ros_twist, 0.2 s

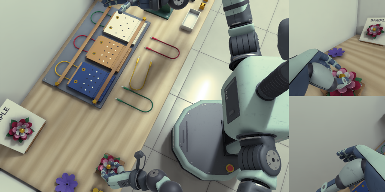R 549 -212 361, 79 60 9, 60 -73 -32, 81, tips 13 -10 103, 18 89 104, 3 90 105, -11 90 102. L 564 243 52, 50 -53 -69, -78 -61 -10, 13, tips 13 -22 104, 13 -58 105, 6 -36 57, -8 -35 50. Base. Camera 434 296 945, 1 -35 -94, -100 -3 0

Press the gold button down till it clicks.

right_twist: {linear: {x: 0.000, y: 0.000, z: 0.000}, angular: {x: 0.00, y: 0.00, z: 0.00}}
right_gripper: {position: 0.081}
right_thumb: {thumb_x: 0.000, thumb_y: 0.000, thumb_z: 0.000}
right_index: {index_x: 0.000, index_y: 0.000, index_z: 0.000}
right_middle: {middle_x: 0.000, middle_y: 0.000, middle_z: 0.000}
right_ring: {ring_x: 0.000, ring_y: 0.000, ring_z: 0.000}
left_twist: {linear: {x: -0.004, y: -0.006, z: 0.023}, angular: {x: 0.61, y: -0.12, z: 0.06}}
left_gripper: {position: 0.012}
left_thumb: {thumb_x: 0.000, thumb_y: 0.000, thumb_z: 0.000}
left_index: {index_x: 0.000, index_y: 0.000, index_z: 0.000}
left_middle: {middle_x: 0.000, middle_y: 0.002, middle_z: 0.007}
left_ring: {ring_x: 0.000, ring_y: 0.006, ring_z: 0.021}
cmd_vel: {linear: {x: 0.000, y: 0.000}, angular: {z: 0.00}}
